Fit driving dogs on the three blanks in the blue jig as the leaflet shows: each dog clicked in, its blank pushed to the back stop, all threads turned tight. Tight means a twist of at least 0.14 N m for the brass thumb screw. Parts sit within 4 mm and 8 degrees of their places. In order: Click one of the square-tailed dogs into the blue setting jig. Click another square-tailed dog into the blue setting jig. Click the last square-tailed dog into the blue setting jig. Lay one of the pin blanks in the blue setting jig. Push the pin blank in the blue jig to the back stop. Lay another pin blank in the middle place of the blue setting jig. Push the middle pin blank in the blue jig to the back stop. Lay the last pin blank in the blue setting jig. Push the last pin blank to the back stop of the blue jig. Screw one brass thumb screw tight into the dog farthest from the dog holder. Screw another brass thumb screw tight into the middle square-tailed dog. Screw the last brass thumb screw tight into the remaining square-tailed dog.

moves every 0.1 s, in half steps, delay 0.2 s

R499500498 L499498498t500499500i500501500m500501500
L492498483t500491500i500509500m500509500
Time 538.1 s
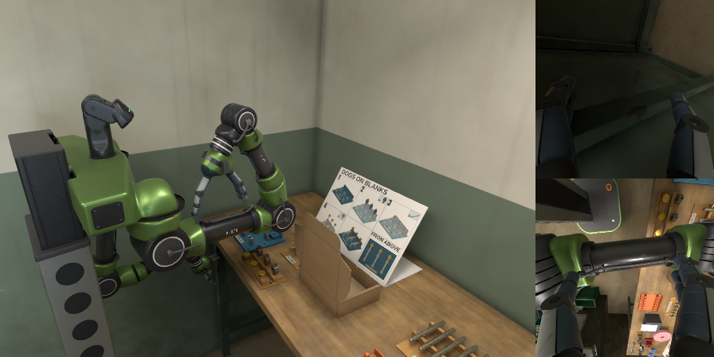C523 R466608469500600500580500561126t500425646i512574647m488574647e505632499 L444756591567554551457584467126t500575645i512426647m488426647e346713516

L483500458t500488500i500512500m500512500
L477500435495496496500t500489500i500511500m500511500
R496498498 L472498421484490489500t500489500i500511500m500511500
L473498423471480481500t500489500i500511500m500511500
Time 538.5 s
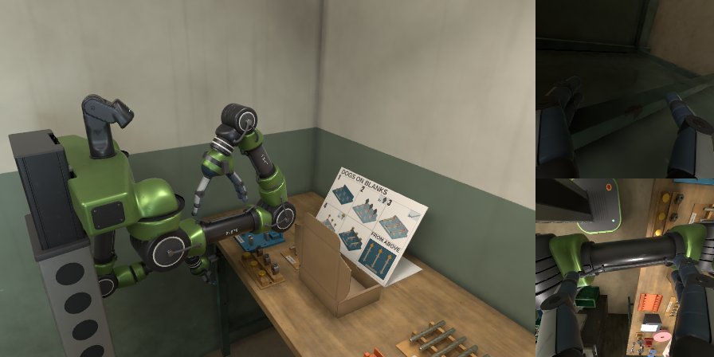C523 R466608469500600500580500561126t500425646i512574647m488574647e505632499 L443756587567554551457584467112t500566646i512436647m488436647e344712515

L476498431458472474500t500489500i500511500m500511500
L482498439449468468500t500489500i500511500m500511500
L484498445445466466500t500489500i500511500m500511500
L483498448445464466500t500489500i500511500m500511500
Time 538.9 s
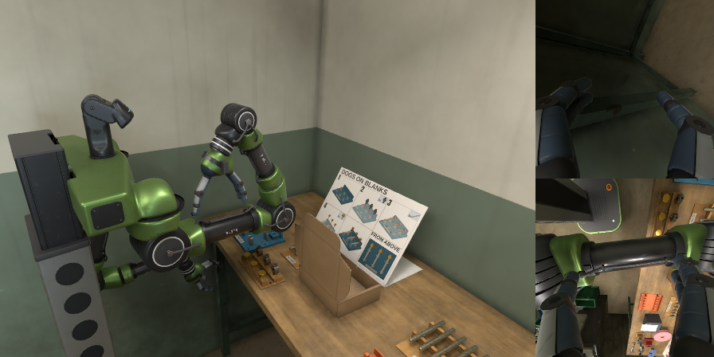C523 R466608469500600500580500561126t500425646i512574647m488574647e505632499 L438756574566556549474579445084t500551646i512450647m488450647e333708510

L483498448445464466500t500489500i500511500m500511500
L483500448445464466500t500489500i500512500m500512500
L483498448444464465500t500488500i500512500m500512500
L483498448444464465500t500496499i500503499m500503499
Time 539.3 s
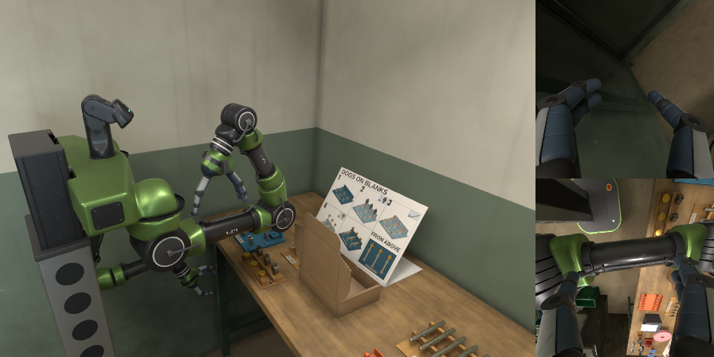C523 R466608469500600500580500561126t500425646i512574647m488574647e505632499 L436756566567558546499563422062t500540646i512461647m488461647e329706505

L483500448444464465500t500485497i500511498m500511498
L483500448447464465500t500496499i500503499m500503499
L483500448448466467500t500487497i500511498m500511498
L484498452456470471500t500503501i500499501m500499501
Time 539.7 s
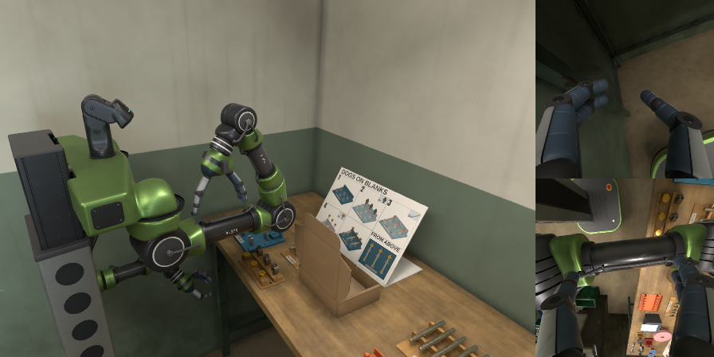C523 R466608469500600500580500561126t500425646i512574647m488574647e505632499 L433756556570559541530528409036t500526644i512473646m488473646e323700497

L485500456466476478500
L488500467476484485500
Lt500503501
hold
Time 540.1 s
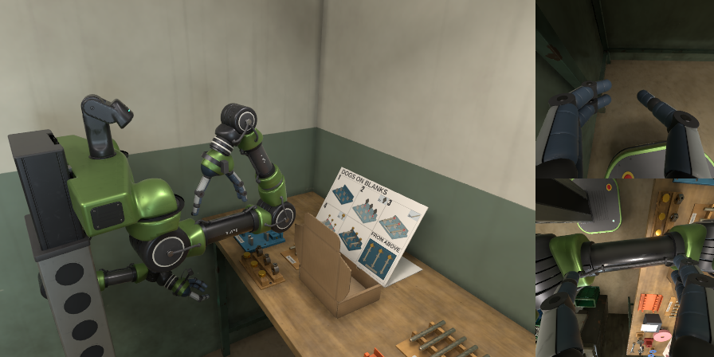C523 R466608469500600500580500561126t500425646i512574647m488574647e505632499 L431756549572558539546503411038t500528645i512473646m488473646e316695496

L499500496
hold
hold
hold
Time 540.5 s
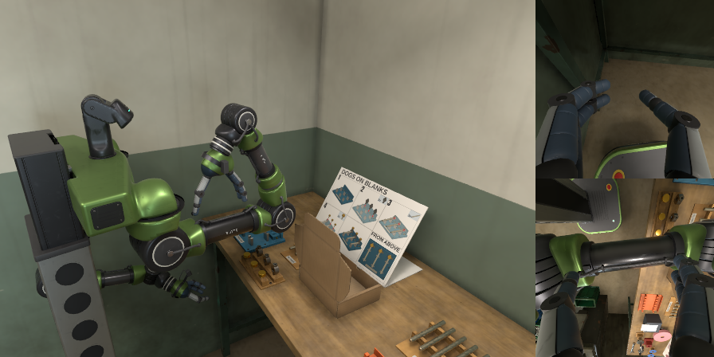C523 R466608469500600500580500561126t500425646i512574647m488574647e505632499 L431756548572557539547500412040t500529646i512472647m488472647e315695496

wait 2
R499496498 L499496498
R499488498e500490500 L500488500e502490499
R499478498e500478500 L498476501e502478499
R499464498e500466500 L498462501e502464499
R499452498e500454500 L499452498e500454500
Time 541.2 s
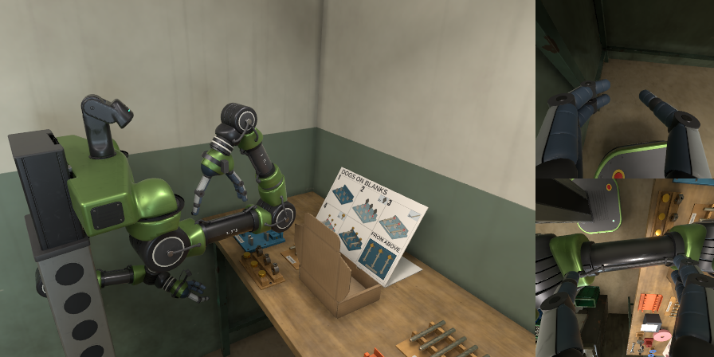C523 R466608469500600500580500561126t500425646i512574647m488574647e505632499 L431756547572557538547500412040t500529646i512472647m488472647e314695497

R499440498e500440500 L499440498e497446500
R496436498e501436502 L499436498e497444500
R496438498e500440500 L499438498e499444498
R497440500e500440500 L499440498e500444500
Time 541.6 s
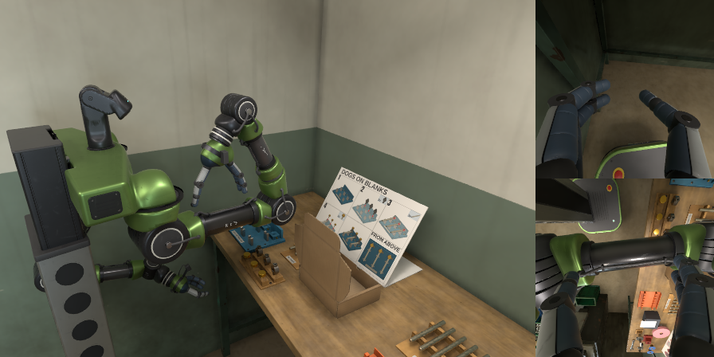C523 R466599469500600500580500561126t500425646i512574647m488574647e505622499 L431747548572557539547500412040t500529646i512472647m488472647e314685496

R499442498e500444500 L499442498e500444500
R499442498e500444500 L500442500e500444500
R499444498e500444500 L500444500e500444500
R499442498e500444500 L500442500e500444500
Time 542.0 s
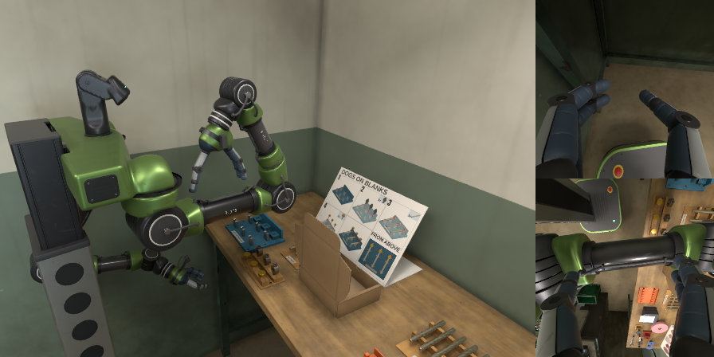C523 R466589469500600500580500561126t500425646i512574647m488574647e505612499 L431737547572557538547500412040t500529646i512472647m488472647e314676496

R497446500e500446500 L497446500e500444500
R497446500e500446500 L497446500e500444500
R496446498e500446500 L497446500e500444500
R498444497e500446500 L499444498e500444500
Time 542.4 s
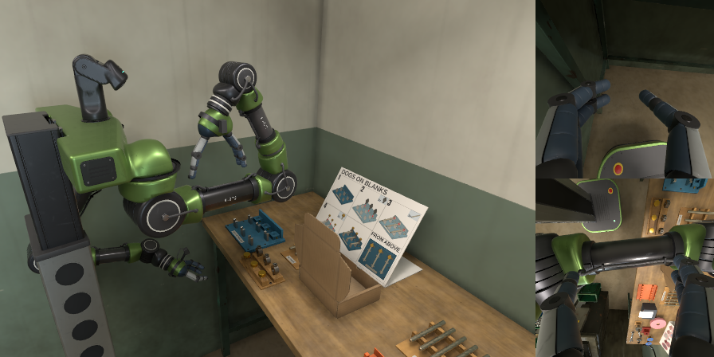C523 R466580469500600500580500561126t500425646i512574647m488574647e505603499 L431728548572557539547500412040t500529646i512472647m488472647e314667496

R499442498e500442500 L499442498e500444500
R499444498e500446500 L499444498e500446500
R499444498e500446500 L499444498e500446500
R497448500e500448500 L499446498e501448502
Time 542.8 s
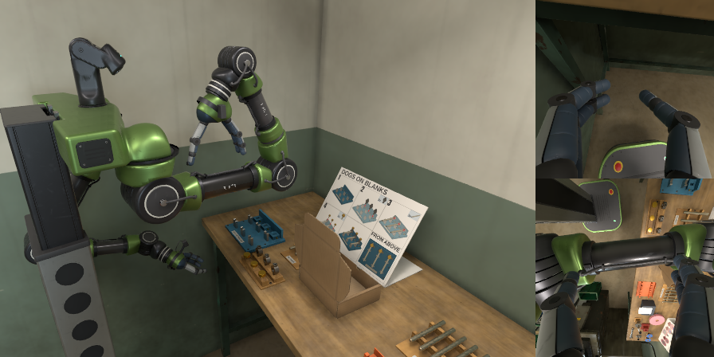C523 R466570469500600500580500561126t500425646i512574647m488574647e505593499 L431719548572557538547500412040t500529646i512472647m488472647e314657496

R497448500e500450500 L500448500e501448502
R496448498e500450500 L500448500e501448502
R498452497e500452500 L500452500e503448500
R498460497e499462498 L499460498e503452500
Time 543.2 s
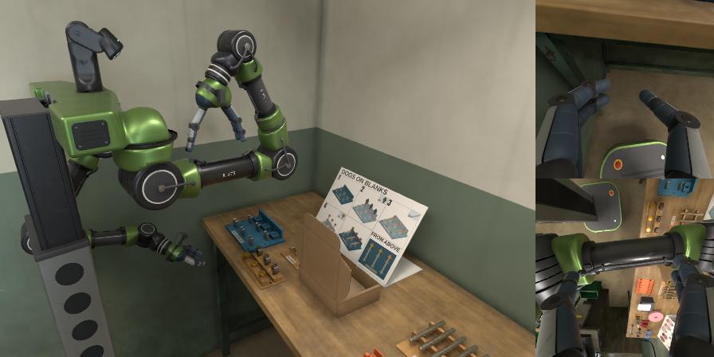C523 R466562469500600500580500561126t500425646i512574647m488574647e505585499 L431710548572557538547500412040t500529646i512472647m488472647e314649496

R499472498 L497472500e503466500
hold
hold
hold
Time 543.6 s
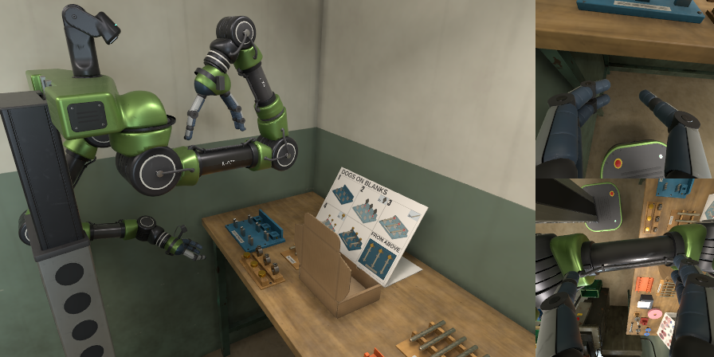C523 R466556469500600500580500561126t500425646i512574647m488574647e505580499 L431704548572557538547500412040t500529646i512472647m488472647e314643496

hold
R496494498 L499494498
R496486498e500488500 L499486498e500488503
R498476497e500476500 L499474498e501474502
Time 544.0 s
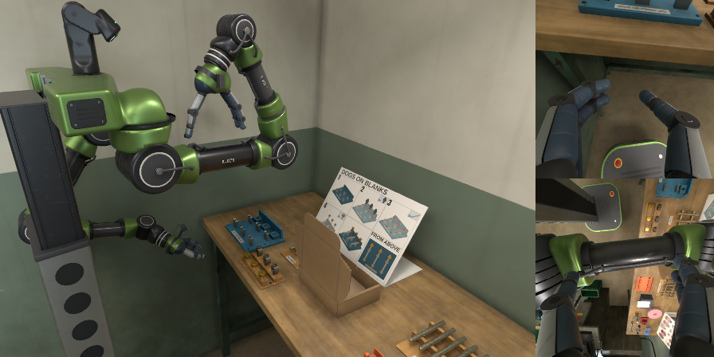C523 R466555469500600500580500561126t500425646i512574647m488574647e505579499 L431703548572557539547500412040t500529646i512472647m488472647e315642496

R499462498e500464500 L499462498e501460502
R499450498e500452500 L499450498e500452500
R499438498e500440500 L499440498e499446498
R496434498e501434502 L499434498e499444498
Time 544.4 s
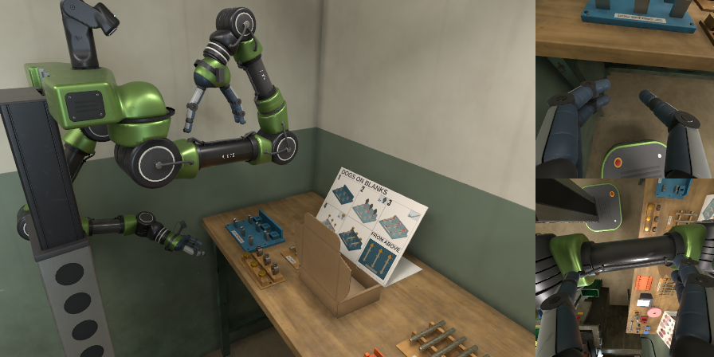C523 R466550469500600500580500561126t500425646i512574647m488574647e505574499 L431698548572557538547500412040t500529646i512472647m488472647e314637496

R496436498e501436502 L499434498e499444498
R496442498e500444500 L497442500e500446500
R499446498e500446500 L497446500e500446500
R499446498e500446500 L499446498e500446500
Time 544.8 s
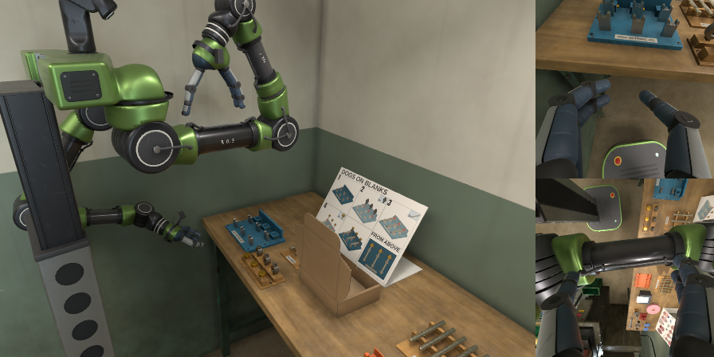C523 R466539469500600500580500561126t500425646i512574647m488574647e505563499 L431687548572557538547500412040t500529646i512472647m488472647e314627496

R499444498e500444500 L499444498e500446500
R499446498e500446500 L499446498e500446500
R496444498e500446500 L499444498e500446500
R496446498e500448500 L499446498e501446502
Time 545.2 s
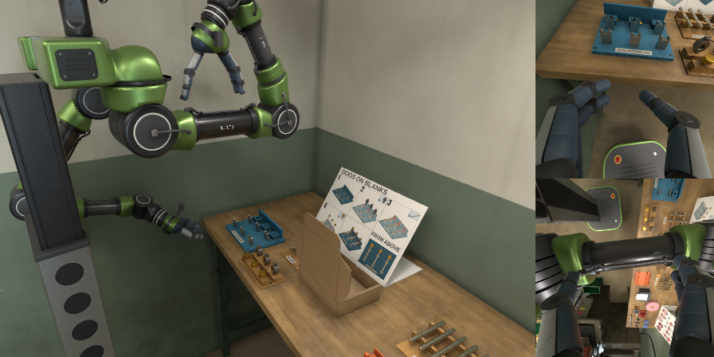C523 R466530469500600500580500561126t500425646i512574647m488574647e505554499 L431678548572557538547500412040t500529646i512472647m488472647e314618496

R496442498e500444500 L499442498e500446500
R499446498e500448500 L497446500e502448499
R499446498e500448500 L497446500e502448499
R499448498e500450500 L499448498e503448500
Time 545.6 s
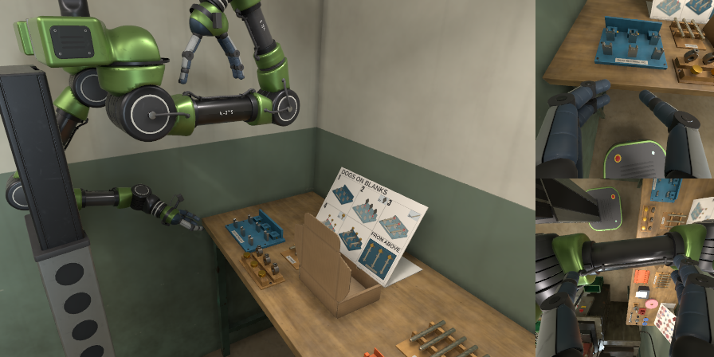C523 R466521469500600500580500561126t500425646i512574647m488574647e505545499 L431669547572557538547500412040t500529646i512472647m488472647e314609496

R498446497e500448500 L500446500e501446502
R496446498e500446500 L500444500e501446502
R496446498e500446500 L499446498e500446500
R497446500e500446500 L499446498e500446500
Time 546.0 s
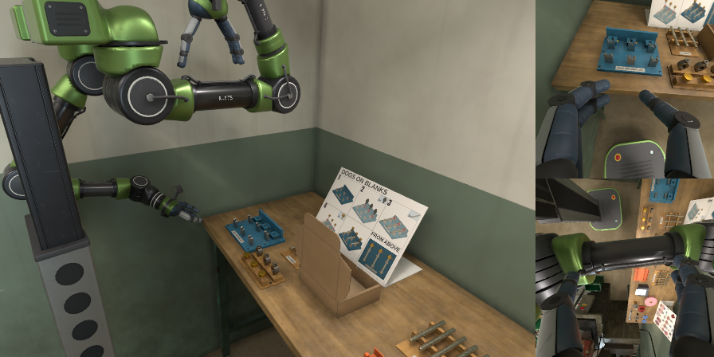C523 R466512469500600500580500561126t500425646i512574647m488574647e505536499 L431660548572557538547500412040t500529646i512472647m488472647e314600496

R497450500e500452500 L499450498e501446502
R499458498e499460498 L497458500e504450502
R498470497 L497470500e503462500
hold
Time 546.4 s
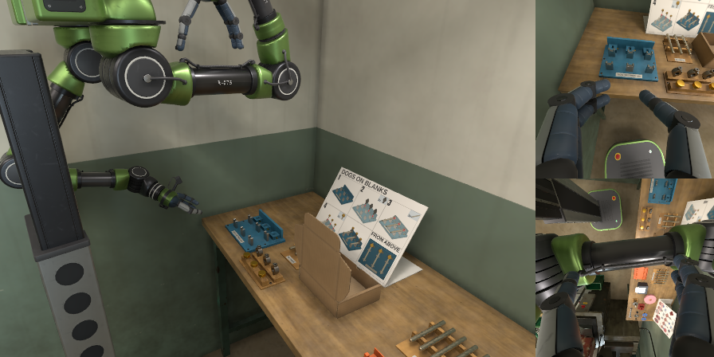C523 R466504469500600500580500561126t500425646i512574647m488574647e505528499 L431652548572557538547500412040t500529646i512472647m488472647e314591496

L499492498
hold
hold
hold
B500499500
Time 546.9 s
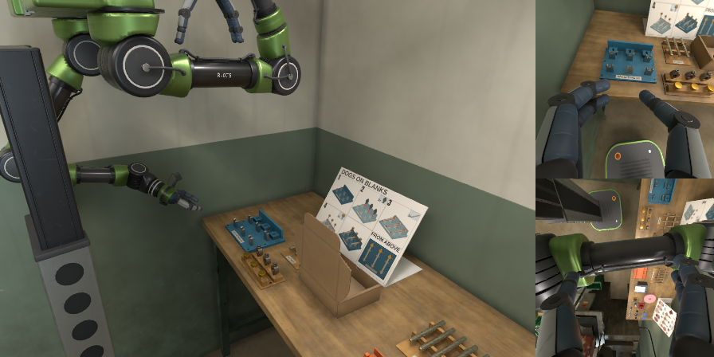C523 R466502469500600500580500561126t500425646i512574647m488574647e505526499 L431650548572557539547500412040t500529646i512472647m488472647e315589496

B501493500
B503482500
B505470500
B507460499
B508451499
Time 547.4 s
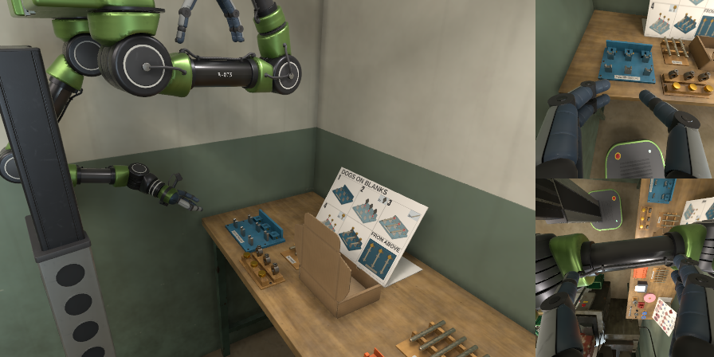C523 R468502467501600500579500561126t500425646i512574647m488574647e510526493 L433650545573557538547499412040t500529646i512472647m488472647e320589492

R509502488 B509445499
B510442500
B510441500
B509443499
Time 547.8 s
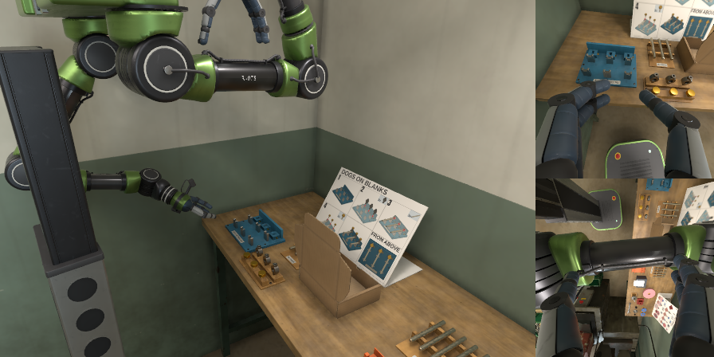C523 R487502449500600500580500560126t500425646i512574647m488574647e528526477 L451650528572557538546500411040t500529646i512472647m488472647e337589476

B509448499
B508455500
B506463500
B504473499
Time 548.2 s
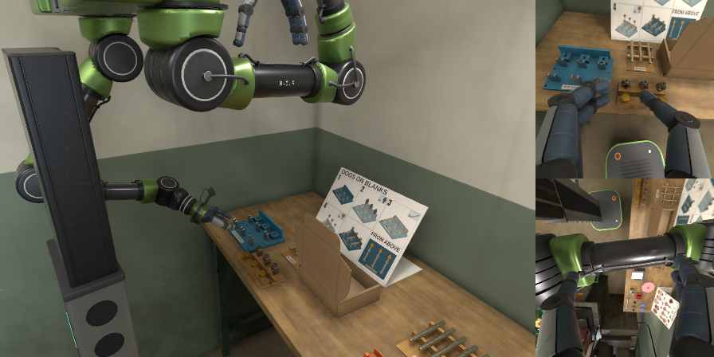C523 R505502432500600500580500560126t500425646i512574647m488574647e545526461 L470650511572557538547500412040t500529646i512472647m488472647e354589459

B502485499
hold
hold
hold
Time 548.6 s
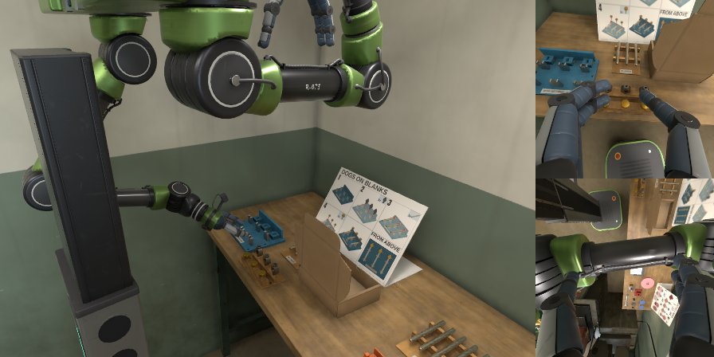C523 R513502425500600500580500560126t500425646i512574647m488574647e550526456 L477650504572557538546501411040t500529646i512472647m488472647e360589453

hold
hold
hold
hold
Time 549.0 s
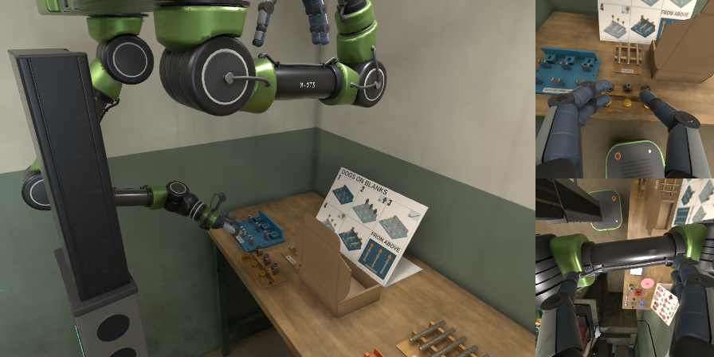C523 R510502427500600500580500560126t500425646i512574647m488574647e550526455 L476650505573557538546500411040t500529646i512472647m488472647e360589454

hold
hold
hold
hold
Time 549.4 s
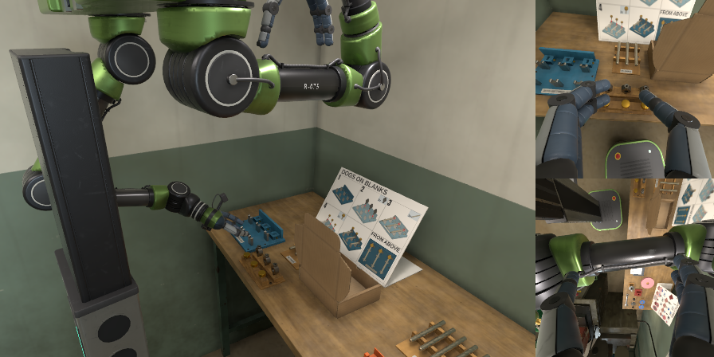C523 R512502426500600500580500560126t500425646i512574647m488574647e550526455 L477650504572557538546500411040t500529646i512472647m488472647e360589454

hold
hold
L503516508
L506538521
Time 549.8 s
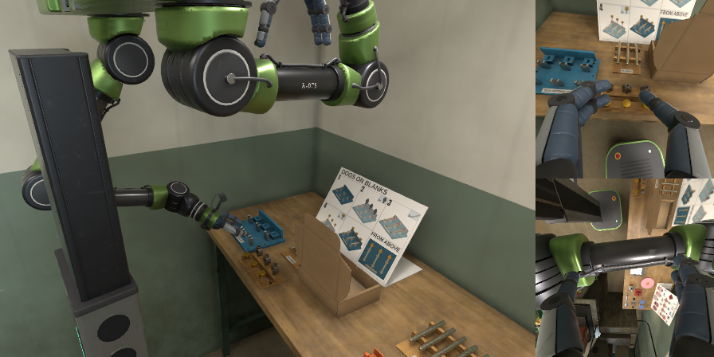C523 R511502426500600500580500560126t500425646i512574647m488574647e550526455 L476650505573557538546500411040t500529646i512472647m488472647e360589454

L511564539
L515584551500498500500
L517594557
L515594556
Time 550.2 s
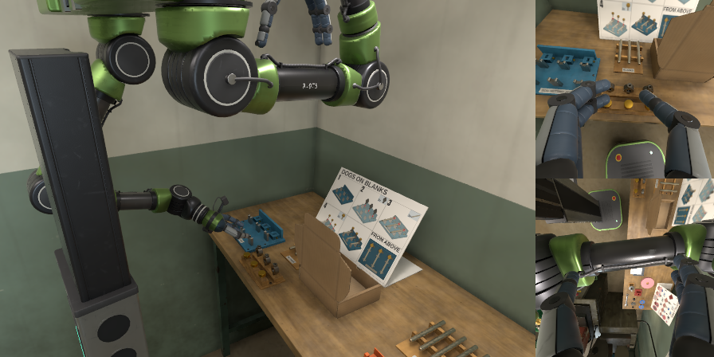C523 R511502426500600500580500560126t500425646i512574647m488574647e550526455 L477656508573557538546500411040t500529646i512472647m488472647e365592452

L513576548
L509558536
L503534520
hold
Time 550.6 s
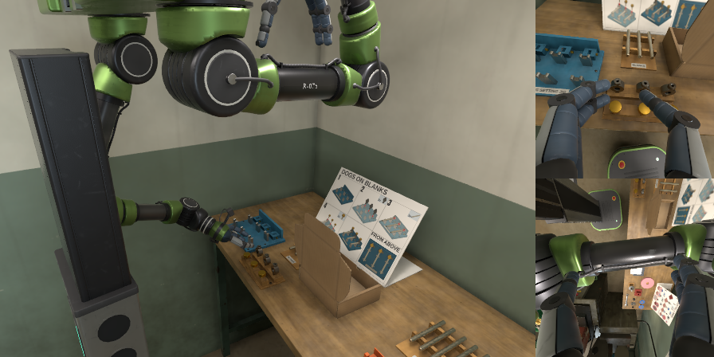C523 R512502426500600500580500560126t500425646i512574647m488574647e550526455 L480671517572557539547500412040t500529646i512472647m488472647e379599455

hold
hold
hold
hold
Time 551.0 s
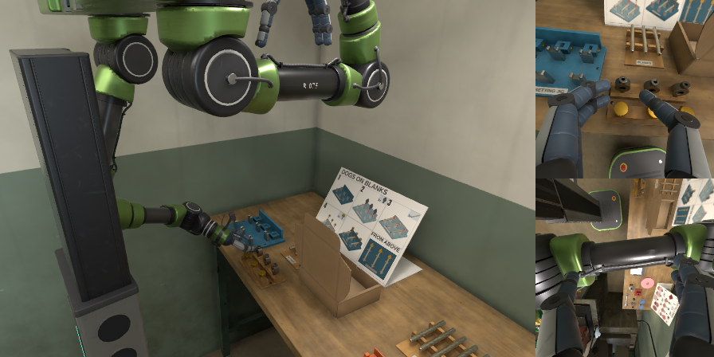C523 R511502426500600500580500560126t500425646i512574647m488574647e550526455 L481675519572557539547500412040t500529646i512472647m488472647e383601456

hold
hold
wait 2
L508512504500498500500
L520526510500496500500
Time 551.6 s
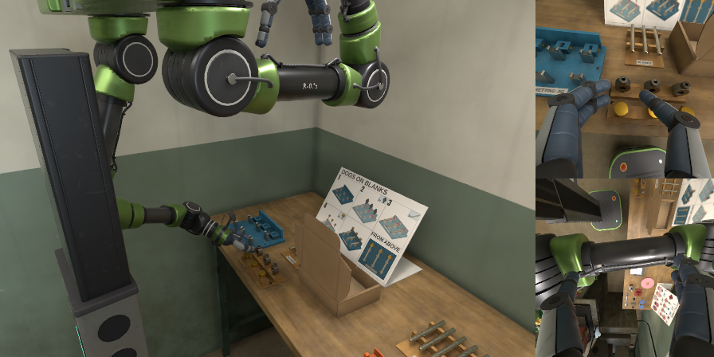C523 R511502426500600500580500560126t500425646i512574647m488574647e550526455 L481675520572557539547500412040t500529646i512472647m488472647e383601456

L531538515500494500500
L535542517
L529538516500496500500
L525530514
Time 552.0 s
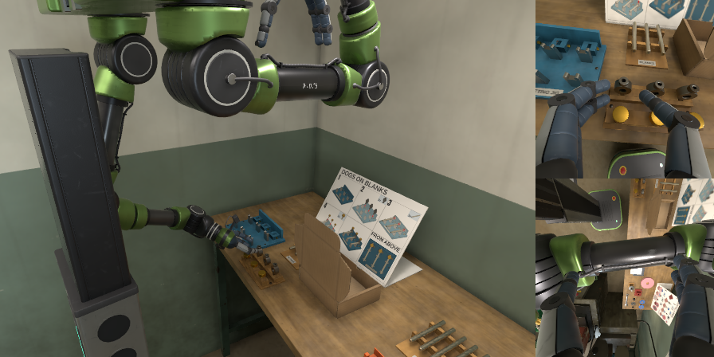C523 R511502426500600500580500560126t500425646i512574647m488574647e550526455 L484679521571557540549500413040t500529646i512472647m488472647e384602460

L520522510
L516516508
L509510506
hold
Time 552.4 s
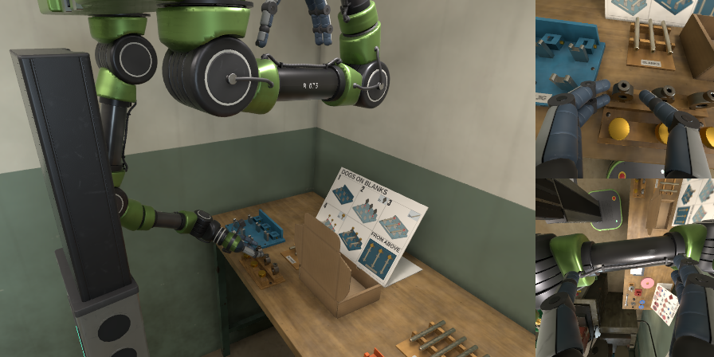C523 R512502426500600500580500560126t500425646i512574647m488574647e550526455 L489685524571557541550500414040t500529646i512472647m488472647e387605466

L500502500
hold
hold
hold
Lt500495500i500505500m500505500
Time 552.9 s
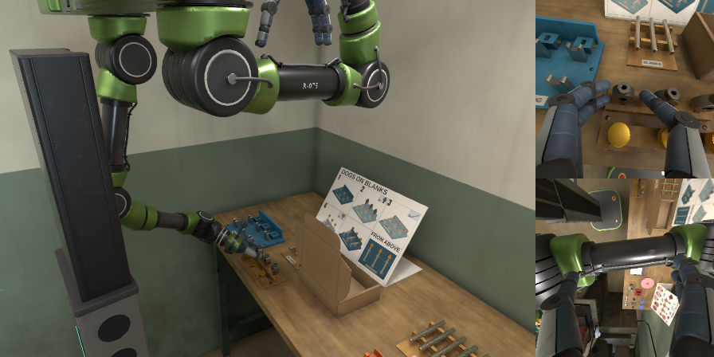C523 R511502426500600500580500560126t500425646i512574647m488574647e550526455 L490686524571557541550500414040t500529646i512472647m488472647e389605468

hold
Lt500495500i500505500m500505500
Lt500495500i500505500m500505500
Lt500495500i500505500m500505500
Lt500499500i500501500m500501500
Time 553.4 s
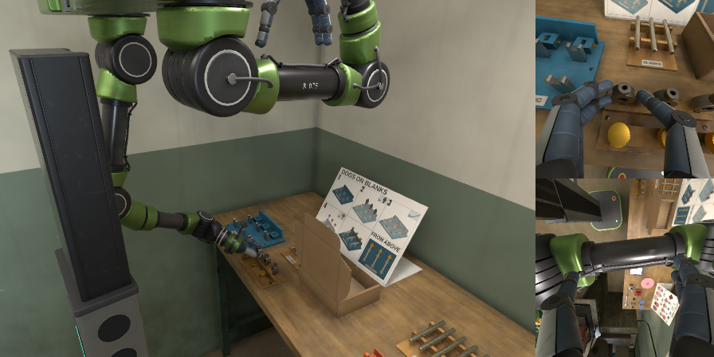C523 R511502426500600500580500560126t500425646i512574647m488574647e550526455 L490686524571557541550500414030t500524646i512477647m488477647e389605468

Lt500490496i500507497m500508497
Lt500480491i500514494m500516494
L499488498t500476489i500517494m500519493
L499468498t500481492i500514495m500517494
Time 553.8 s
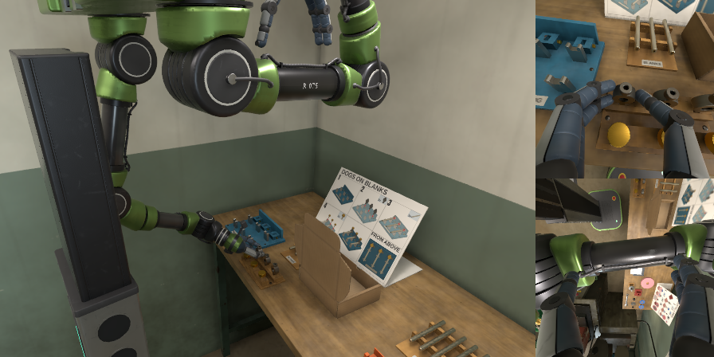C523 R511502426500600500580500560126t500425646i512574647m488574647e550526455 L490686524571557541550500414025t500521645i512480646m488478646e389605468

L499442498t500484494i500512496m500516495
L498416501i500513496
L507410522500502500500t500482493i500514496m500518494
L523422558t500479492i500515495m500520493
